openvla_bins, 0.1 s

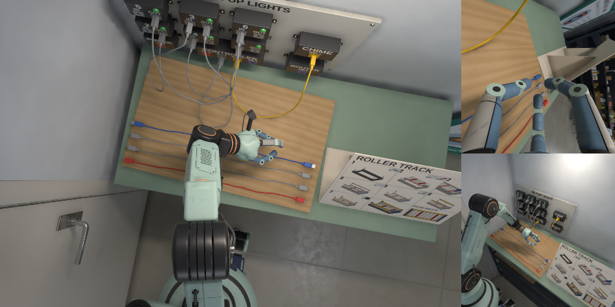R 135 -22 1027, 83 2 56, 34 78 -53, 25, tips 0 -21 147, 18 10 147, -18 10 147. Base. Camera 2015, 2 -8 -100

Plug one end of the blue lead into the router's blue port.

142 135 137 130 129 140 45 128 128 128 128 128 128 128 128 128 128 128 128
